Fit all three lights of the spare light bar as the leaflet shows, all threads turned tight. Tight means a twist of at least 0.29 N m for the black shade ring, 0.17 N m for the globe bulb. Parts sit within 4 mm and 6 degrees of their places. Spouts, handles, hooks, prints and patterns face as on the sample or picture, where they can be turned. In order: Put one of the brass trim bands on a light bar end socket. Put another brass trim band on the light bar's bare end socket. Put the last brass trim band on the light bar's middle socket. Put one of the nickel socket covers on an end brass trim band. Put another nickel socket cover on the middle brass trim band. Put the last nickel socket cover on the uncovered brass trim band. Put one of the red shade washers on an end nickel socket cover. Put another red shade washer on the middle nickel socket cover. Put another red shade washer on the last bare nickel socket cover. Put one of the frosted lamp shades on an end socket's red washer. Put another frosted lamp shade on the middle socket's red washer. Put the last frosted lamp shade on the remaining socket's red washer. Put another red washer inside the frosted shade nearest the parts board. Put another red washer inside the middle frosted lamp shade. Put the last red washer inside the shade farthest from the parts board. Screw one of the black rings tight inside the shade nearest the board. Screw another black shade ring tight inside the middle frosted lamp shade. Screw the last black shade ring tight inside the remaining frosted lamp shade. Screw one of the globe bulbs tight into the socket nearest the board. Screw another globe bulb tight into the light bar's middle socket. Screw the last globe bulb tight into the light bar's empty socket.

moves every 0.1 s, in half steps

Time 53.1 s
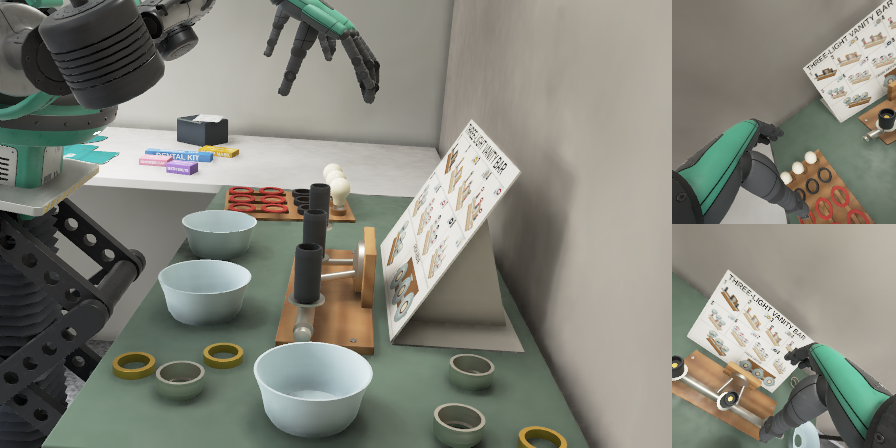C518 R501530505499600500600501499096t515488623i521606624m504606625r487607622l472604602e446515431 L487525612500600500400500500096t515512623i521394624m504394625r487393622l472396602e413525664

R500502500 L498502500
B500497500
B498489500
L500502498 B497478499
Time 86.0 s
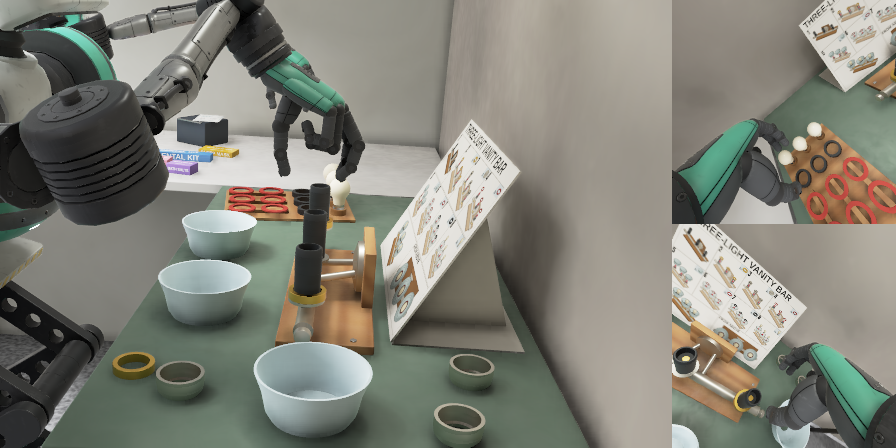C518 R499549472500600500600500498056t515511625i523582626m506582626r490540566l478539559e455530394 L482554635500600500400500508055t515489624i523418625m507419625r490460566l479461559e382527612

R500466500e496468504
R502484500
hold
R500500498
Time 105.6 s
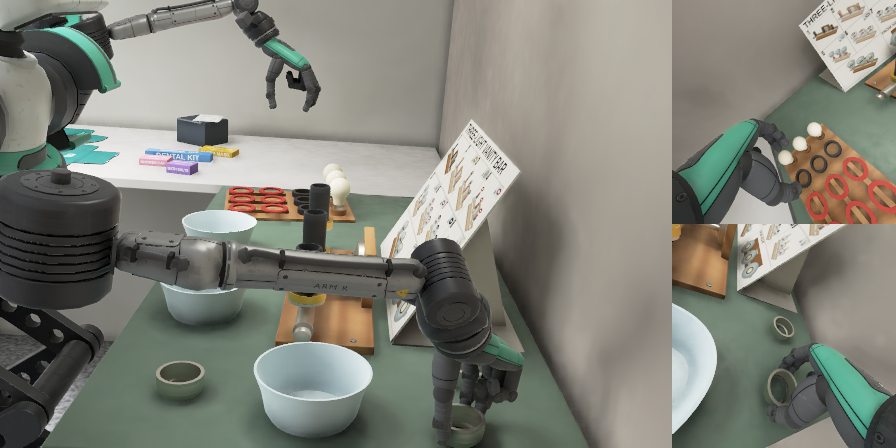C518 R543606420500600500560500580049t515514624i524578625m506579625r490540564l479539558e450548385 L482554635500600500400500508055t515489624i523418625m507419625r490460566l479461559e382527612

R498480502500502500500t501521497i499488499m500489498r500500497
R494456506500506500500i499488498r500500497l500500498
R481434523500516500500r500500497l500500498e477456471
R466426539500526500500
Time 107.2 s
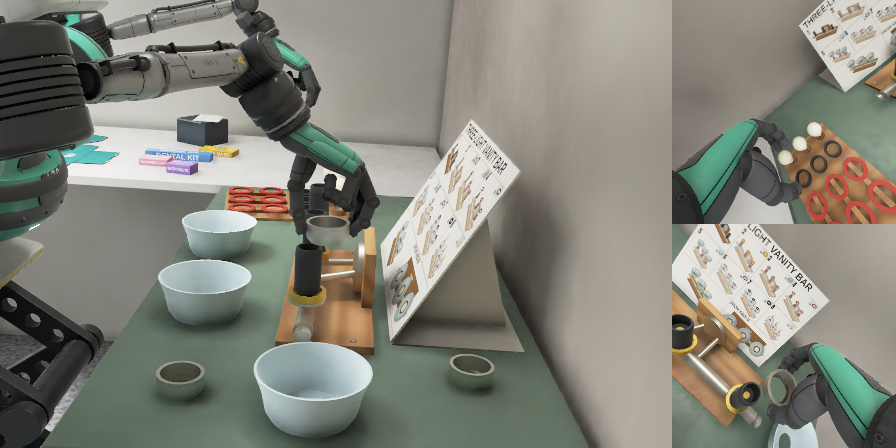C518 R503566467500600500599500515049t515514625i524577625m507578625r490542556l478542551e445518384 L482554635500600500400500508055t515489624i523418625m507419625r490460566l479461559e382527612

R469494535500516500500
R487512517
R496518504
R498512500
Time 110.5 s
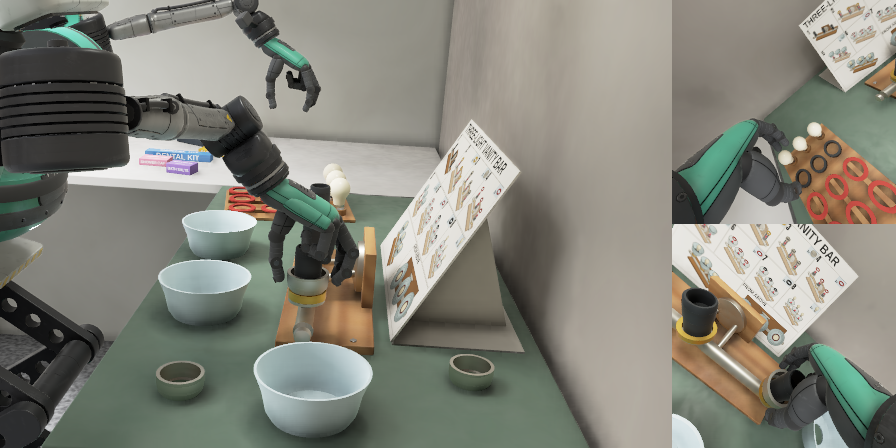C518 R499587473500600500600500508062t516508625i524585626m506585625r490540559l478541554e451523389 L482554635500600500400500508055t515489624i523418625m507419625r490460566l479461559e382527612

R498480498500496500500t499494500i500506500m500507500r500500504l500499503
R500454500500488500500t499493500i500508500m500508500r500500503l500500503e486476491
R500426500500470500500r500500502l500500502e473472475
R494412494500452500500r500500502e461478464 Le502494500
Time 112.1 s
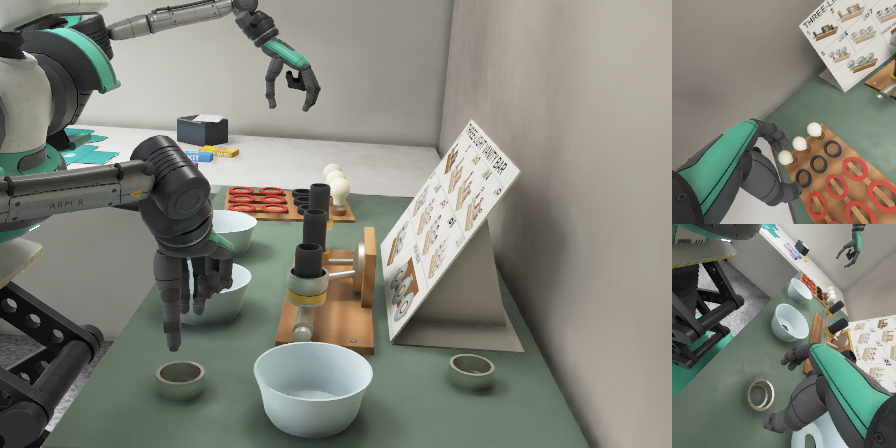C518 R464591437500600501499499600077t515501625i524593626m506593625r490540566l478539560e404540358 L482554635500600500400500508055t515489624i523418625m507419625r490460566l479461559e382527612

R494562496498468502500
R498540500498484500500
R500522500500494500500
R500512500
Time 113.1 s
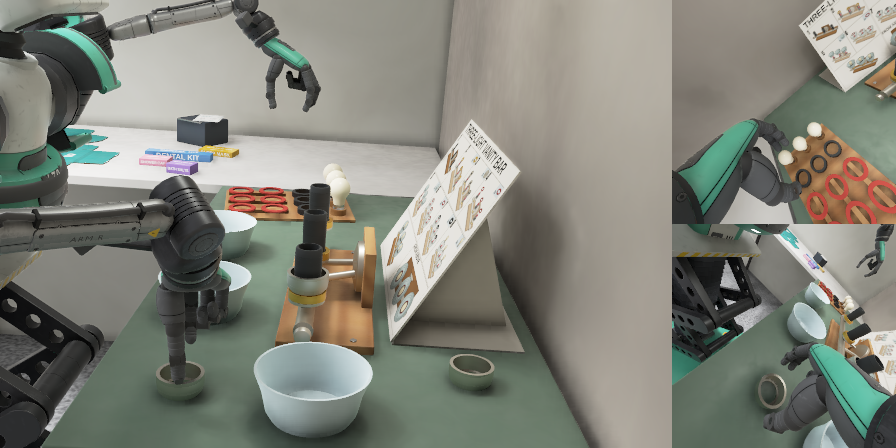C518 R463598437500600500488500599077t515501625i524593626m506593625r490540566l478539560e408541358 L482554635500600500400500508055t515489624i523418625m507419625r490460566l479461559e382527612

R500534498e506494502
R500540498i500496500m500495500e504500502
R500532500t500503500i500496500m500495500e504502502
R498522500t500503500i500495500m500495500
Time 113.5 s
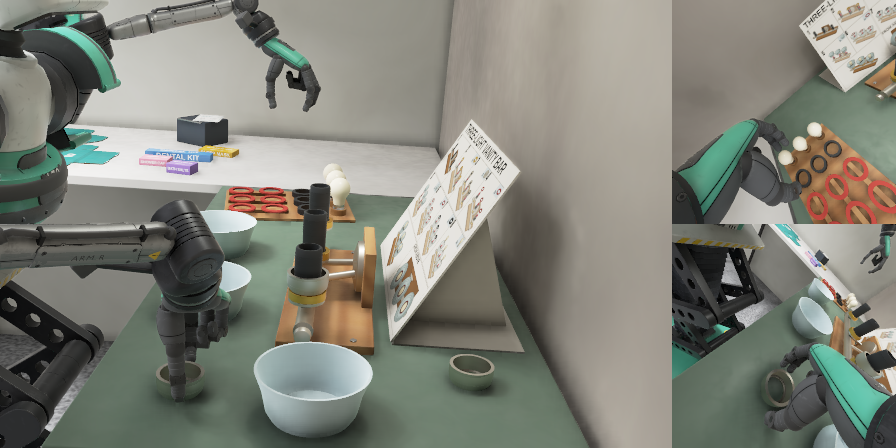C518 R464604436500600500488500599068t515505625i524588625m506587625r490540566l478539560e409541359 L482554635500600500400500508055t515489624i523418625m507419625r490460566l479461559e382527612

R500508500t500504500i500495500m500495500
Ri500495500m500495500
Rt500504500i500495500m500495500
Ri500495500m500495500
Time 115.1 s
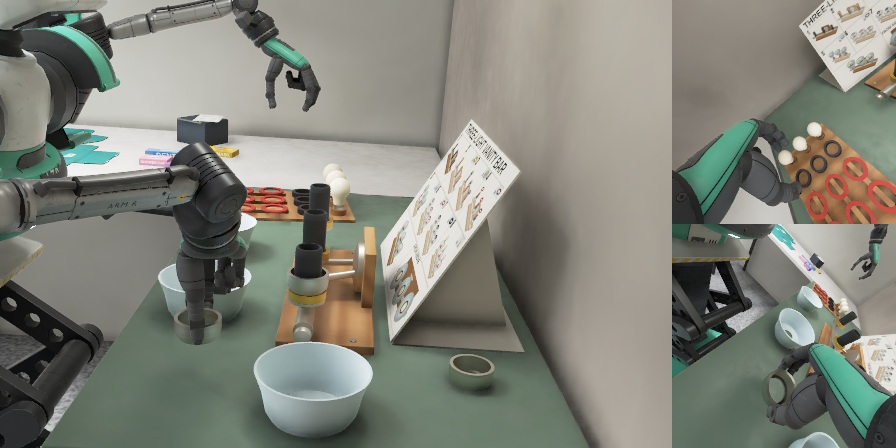C518 R469590447500600500488500599048t515512625i524576625m506575625r490540560l479540555e419537362 L482554635500600500400500508055t515489624i523418625m507419625r490460566l479461559e382527612

R546460596500502500500r500501497l500501498
R546460598
R544464596502502500500
R546462596r500501499l500501498
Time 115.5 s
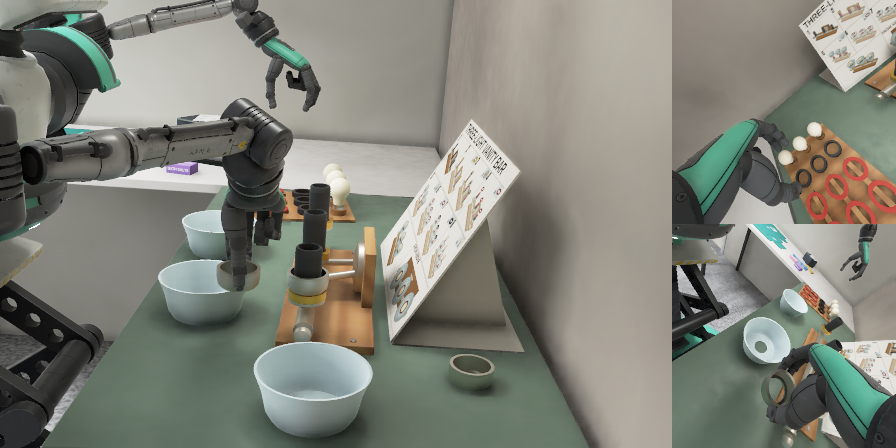C518 R478582467499600500489500599048t515512625i524576625m506575625r490541557l478541553e439531374 L482554635500600500400500508055t515489624i523418625m507419625r490460566l479461559e382527612

R546462596e571468577
R546462596500502498500
R546462596r499501499
R546460596502502498500
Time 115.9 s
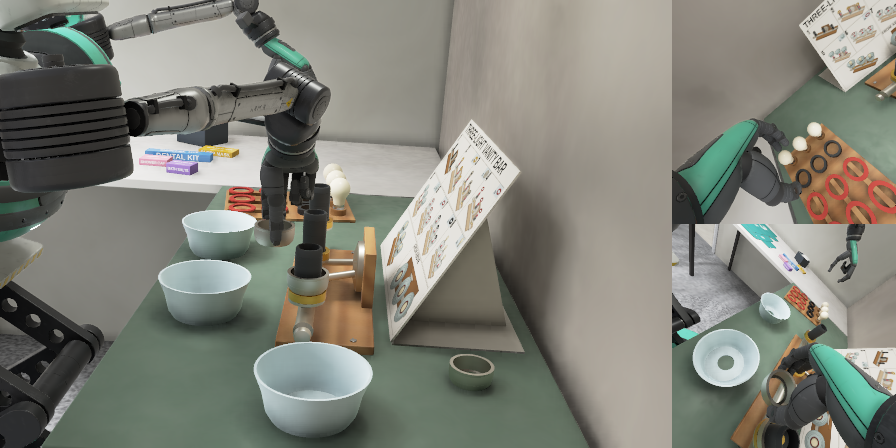C518 R488573487500600499490501600048t515512625i524576625m506575625r490542556l478541551e453526391 L482554635500600500400500508055t515489624i523418625m507419625r490460566l479461559e382527612

R546462596502502500500e544474596
R546464594
R541466586
R535476575502502498500
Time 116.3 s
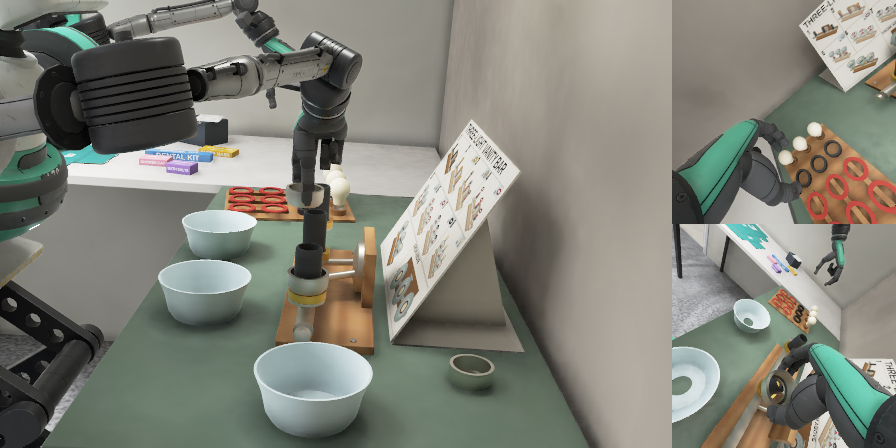C518 R496566504499600500491500600048t515512625i524576625m506575625r490542556l478541551e461522411 L482554635500600500400500508055t515489624i523418625m507419625r490460566l479461559e382527612

R524496547
R513514520
R504516504
R502510500
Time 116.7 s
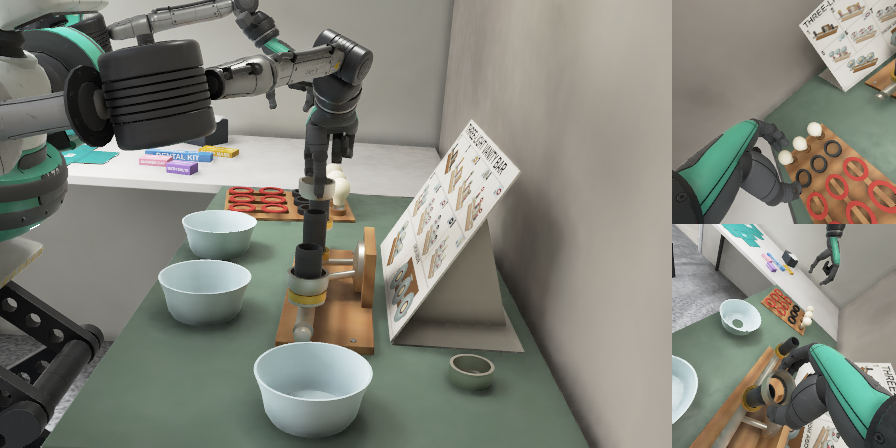C518 R500565513499600500492500600048t515512625i524576625m506575625r489542556l478541551e463523418 L482554635500600500400500508055t515489624i523418625m507419625r490460566l479461559e382527612

R500506500
hold
hold
hold
R498514496
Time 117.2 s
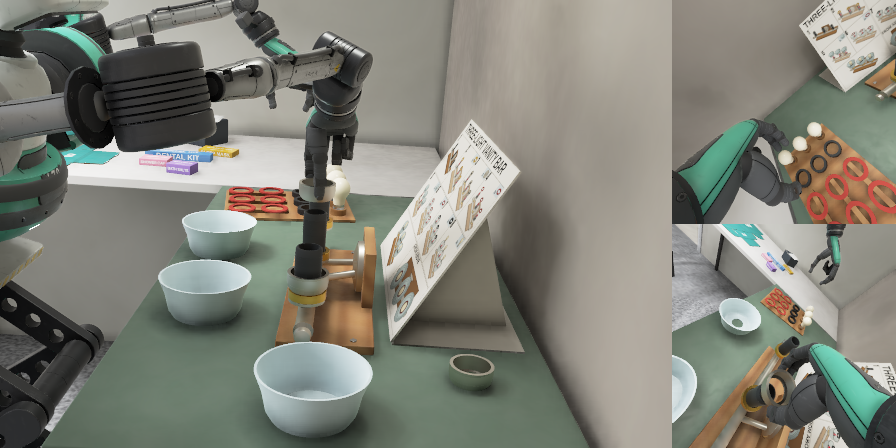C518 R500566513500600500492500600048t515512625i524576625m506575625r490542556l478541551e463523418 L482554635500600500400500508055t515489624i523418625m507419625r490460566l479461559e382527612

R498524496
R498528498e500500498
R500526498
R500524500
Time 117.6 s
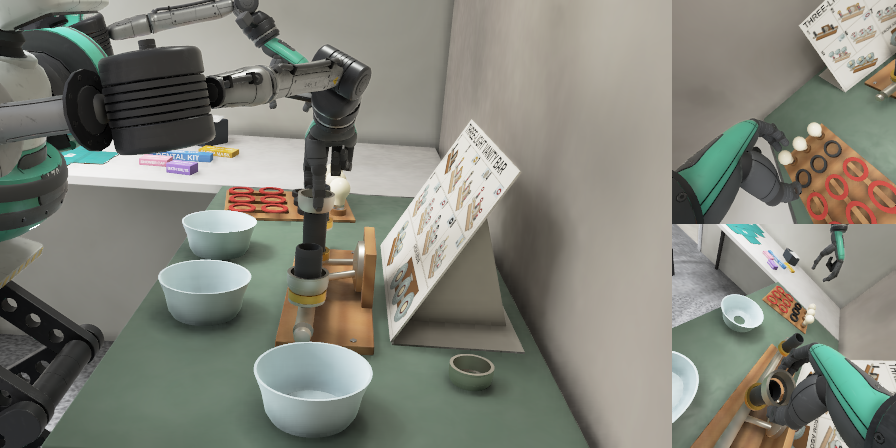C518 R500571513500600500492500600048t515512625i524576625m506575625r489542556l478541551e463524417 L482554635500600500400500508055t515489624i523418625m507419625r490460566l479461559e382527612

R500528500t500521496r500501500
R500534500
R500542500
R500546498
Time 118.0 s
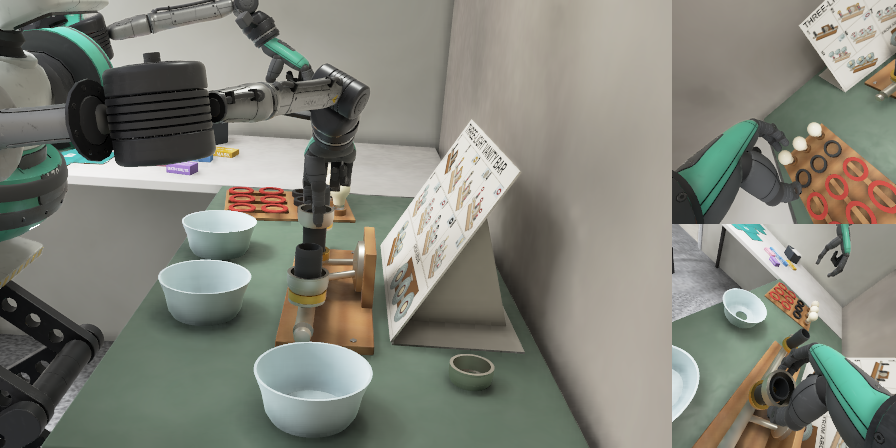C518 R500578513500600500492500600048t514512624i524576625m506575625r490543556l478542551e463528417 L482554635500600500400500508055t515489624i523418625m507419625r490460566l479461559e382527612

R498544500
R498542500
R498536500e502506502
R500522498
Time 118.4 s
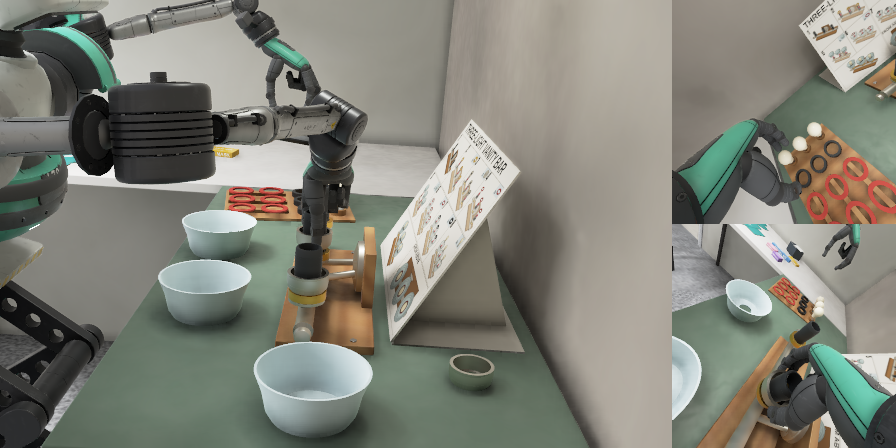C518 R500586513500600500492500600048t514512624i524576625m506575625r490543556l478542551e464531417 L482554635500600500400500508055t515489624i523418625m507419625r490460566l479461559e382527612

hold
hold
hold
Rt501516498i499492499m500492498
R500500500t500506500i500497500m500497500
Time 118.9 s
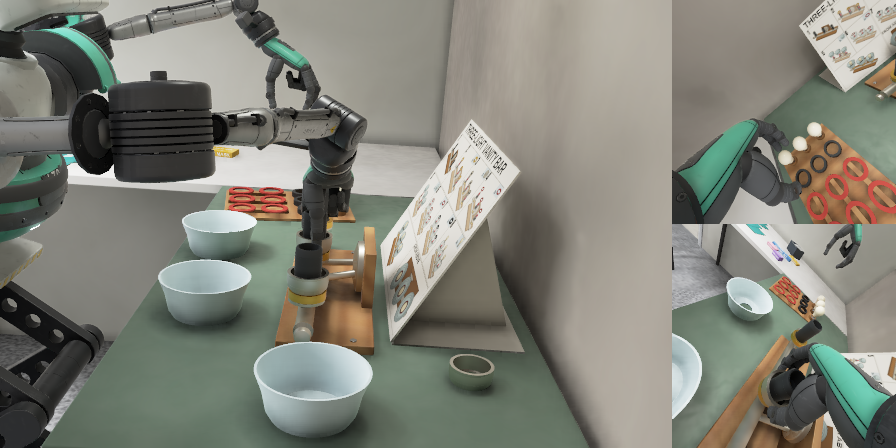C518 R500587513500600500492500600049t514512624i524576625m506575625r490543556l478542551e464531417 L482554635500600500400500508055t515489624i523418625m507419625r490460566l479461559e382527612

Rt500499500i500501500m500501500
Rt500499500i500501500m500501500
Rt500499500i500502500m500502500
Rt500498500i500502500m500502500
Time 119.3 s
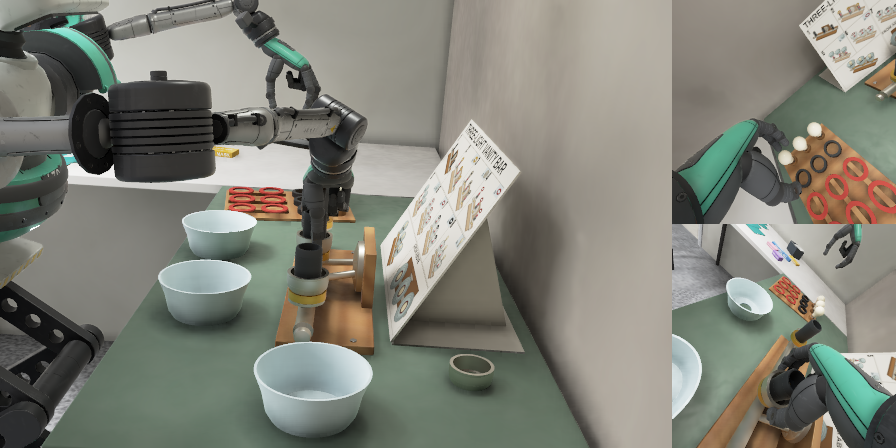C518 R500586513500600500492500600053t514510624i525578625m506577626r490543556l478542551e464531417 L482554635500600500400500508055t515489624i523418625m507419625r490460566l479461559e382527612

Rt500495500i500507500m500507500r500499501l500499501
Rt501497500i499507500m500507500r500500503
Rt501500500r500499504l501498505
Rl501499504
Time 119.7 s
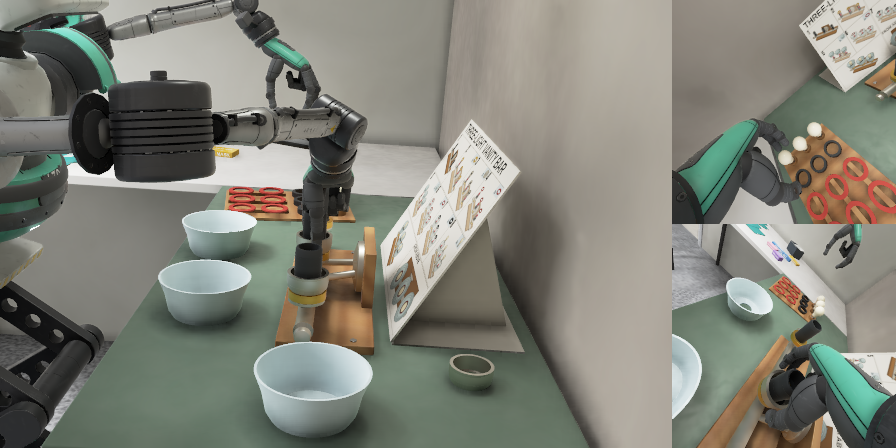C518 R500586513500600500492500600063t515507624i524585625m506585626r490542560l478540554e464531417 L482554635500600500400500508055t515489624i523418625m507419625r490460566l479461559e382527612

R500486500500502500500t500496500i500506500m500507500r500497504
R500462498500504500500t500494500i500508500m500508500r500498504l500500502
R502434490500514500500r500499505
R503414478500524500500r500500502l500500502e483442475
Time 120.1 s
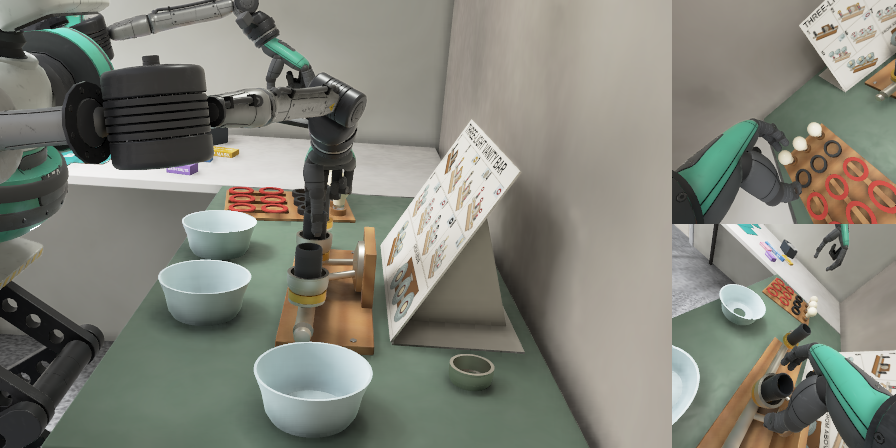C518 R501577511500600500499500600076t515502624i524593625m507592626r490540565l478539557e463528415 L482554635500600500400500508055t515489624i523418625m507419625r490460566l479461559e382527612

R506414456500530500500r500500502e474438457
R511426431500532500500l501500502e468446441
R516450409500534500500
R520476397500534500500
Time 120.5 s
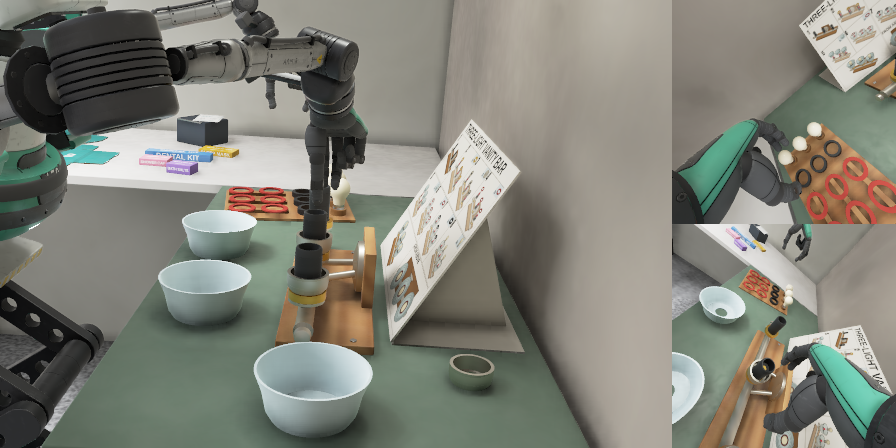C518 R503563496500600500522500598077t515501624i524593625m507593626r490540566l479539559e457517404 L482554635500600500400500508055t515489624i523418625m507419625r490460566l479461559e382527612

R524492393500534500500l500500501
R530502393498532500500e457492434
R540504398498532502500e462496445
R552506404500534502500e473498463
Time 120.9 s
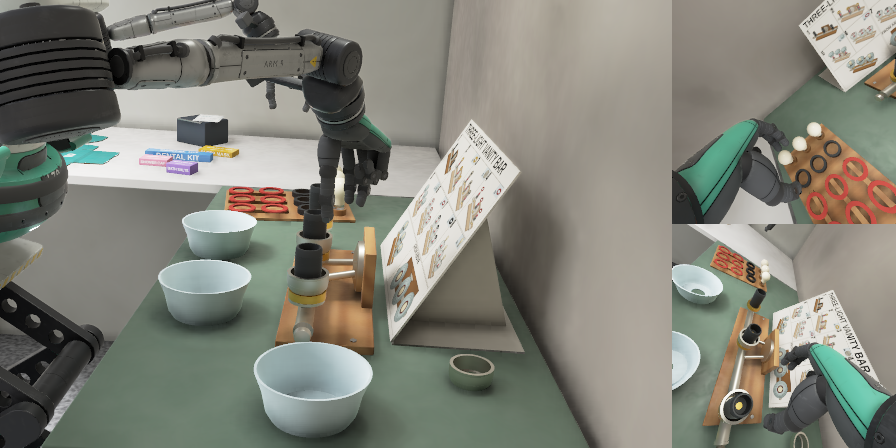C518 R509563477500600500542500591077t515501624i524593625m507593626r490540566l478539560e448517389 L482554635500600500400500508055t515489624i523418625m507419625r490460566l479461559e383527612

R567504415500534500500
R579506425498534500500
R590504438498532500500
R598504450498532500500 L500502500
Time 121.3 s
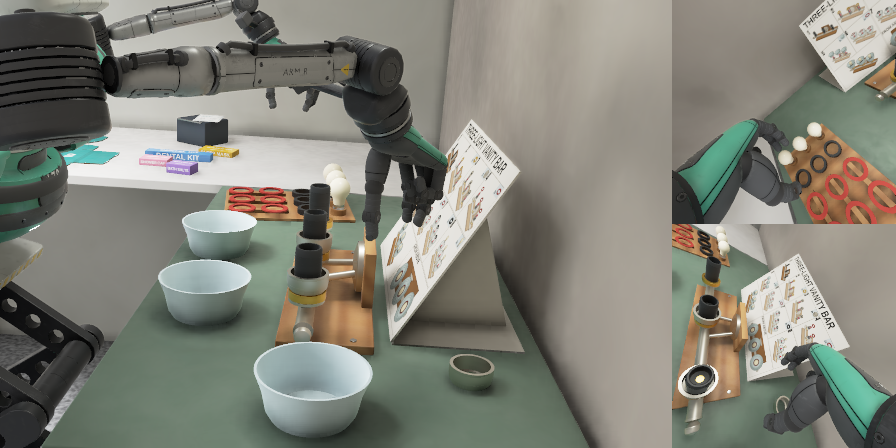C518 R527563460499600500564500576077t515501624i524593625m507593626r490540566l478539560e447518387 L482554635500600500400500508055t515489624i523418625m507419625r490460566l479461559e382527612

R600512458500534498500e527502537
R599524464500534498500e532502547
R589548468500534498500
R575572473500534498500
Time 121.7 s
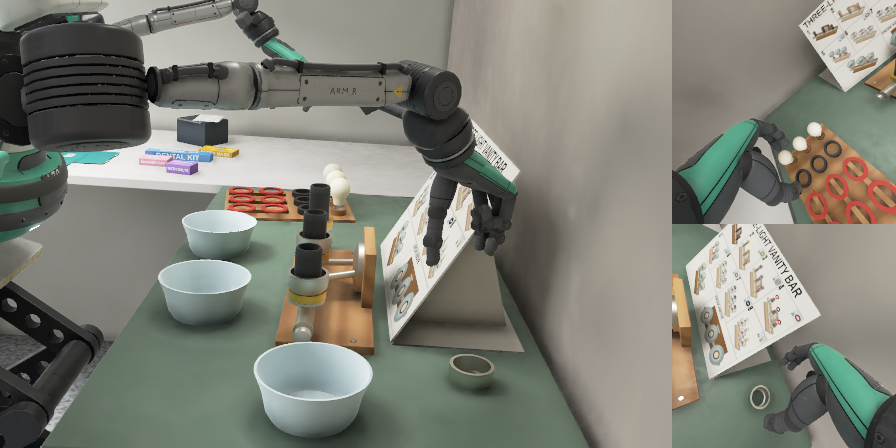C518 R546570452499600501581500558077t515501624i524593625m507593626r490540566l478539560e454520395 L482554635500600500400500508055t515489624i523418625m507419625r490460566l479461559e382527612

R551592482498532498500
R530604491500532498500e517522519
R512604500500530498500e511514516
R504592502500528498500e509512514
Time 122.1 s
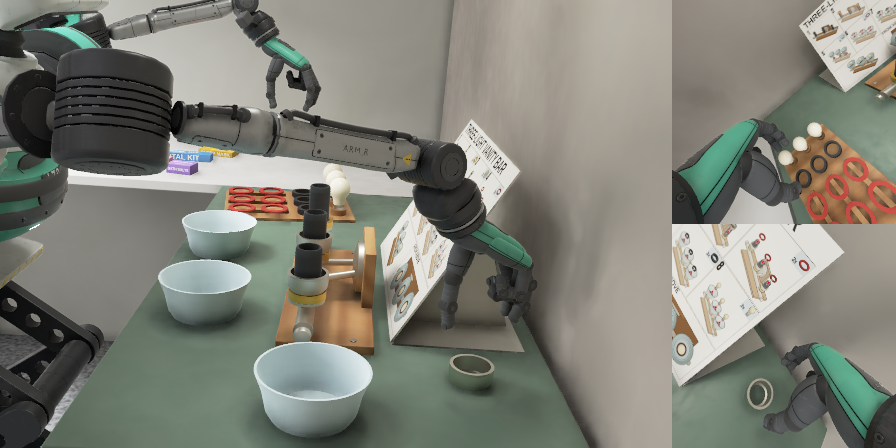C518 R552588449499600500591500541077t515501624i524593625m507593626r490540566l478539560e457525400 L482553635500600500400500508055t515489624i523418625m507419625r490460566l479461559e382527612

R498570502500518498500e506508510
R498548502500510500500
R500524502
R500512502
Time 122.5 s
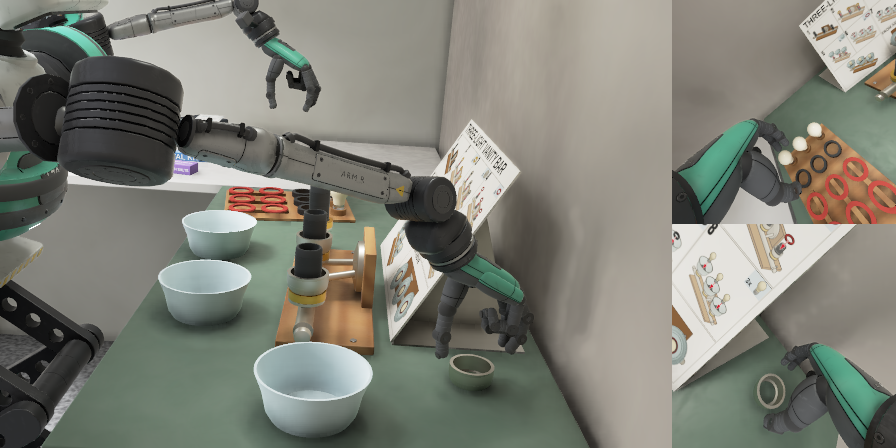C518 R552598450499600500595500532077t515501624i524593625m507593626r490540566l478539560e459527402 L482554635500600500400500508055t515489624i523418625m507419625r490460566l479461559e382527612

R500506500
hold
hold
hold
R498518500t500504500i500496500m500496500
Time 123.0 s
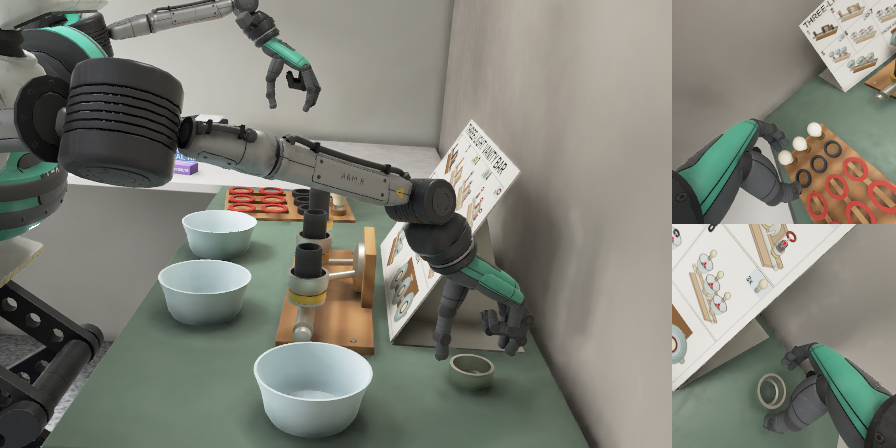C518 R552599450500600500595500532076t515501624i524593625m507592626r490540566l478539560e459528402 L482554635500600500400500508055t515489624i523418625m507419625r490460566l479461559e382527612

R498534500t500506500i500495500m500495500
R498542500i500495500m500495500
R500534500t500505500i500495500m500495500
R498522500t500505500i500495500m500495500
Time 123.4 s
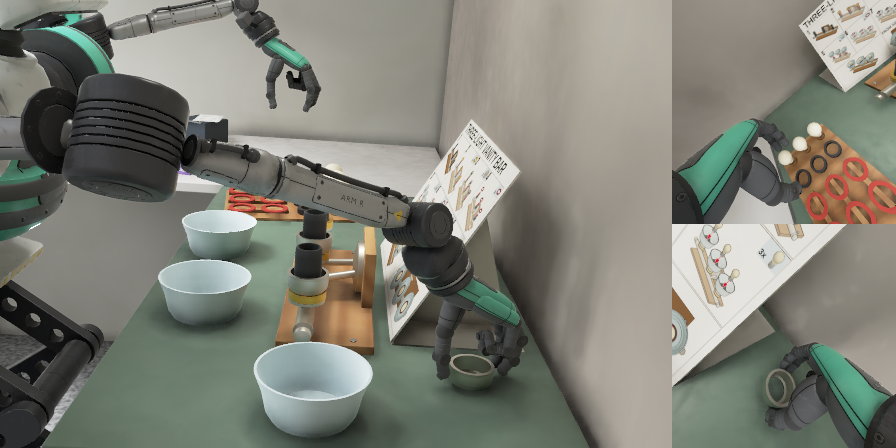C518 R552606450499600500595500532063t515508624i524586625m506586626r490540566l478539560e460531402 L482554635500600500400500508055t515489624i523418625m507419625r490460566l479461559e382527612

Rt500505500i500495500m500495500
Rt500505500i500495500m500495500
R500500500t500504500i500495500m500495500
Rt500504500i500495500m500495500
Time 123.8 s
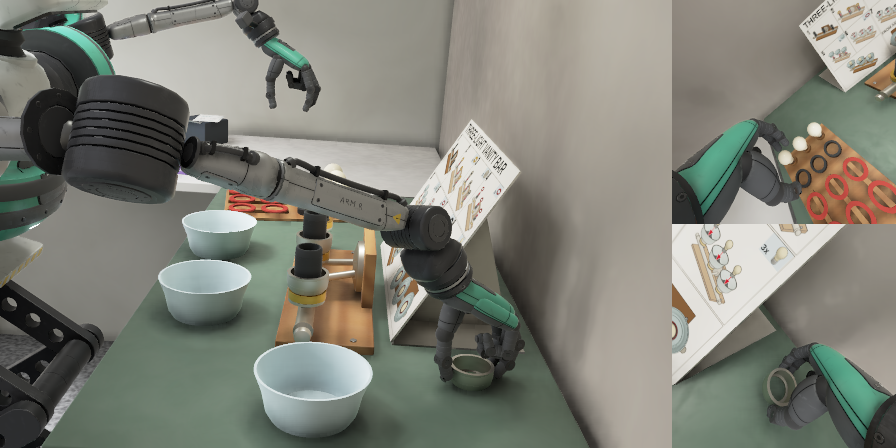C518 R552606450500600500595500532052t515513624i524579626m506579626r490540566l478539560e460531402 L482554635500600500400500508055t515489624i523418625m507419625r490460566l479461559e382527612

Rt500499500i500499500m500494500
Rt500504500i500499500m500498499
Rt501513499i500495500m500496499r500501498l501500498
Rt501522497i499491499m500493498r500500497
Ri499490499m500491498r500500497l501500497
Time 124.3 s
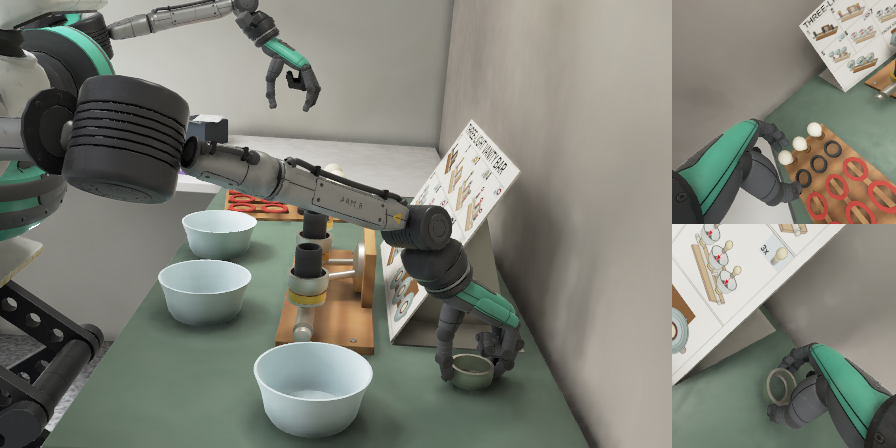C518 R552606450500600500595500532049t515514624i524579626m506578626r490540565l479539558e460531402 L482554635500600500400500508055t515489624i523418625m507419625r490460566l479461559e382527612

R500498500t501521496i499488498m500488497r500500497
R500478500r500500497l501500498
R500452500500496500500r500500497l500500498e494472494
R500422500500492498500m499489497r500500497l500500498
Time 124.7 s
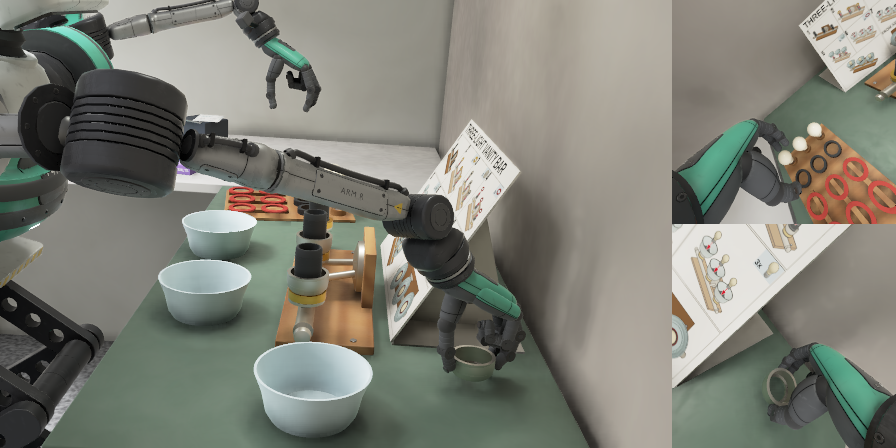C518 R552601450500600500594500533048t515514624i524578625m507578625r490540561l479539555e459529402 L482554635500600500400500508055t515489624i523418625m507419625r490460566l479461559e382527612

R498402500500490500500
R496388502500488500500r500501497l500501498
R488390506500488500500e484458491
R471398517500486500500e479454487
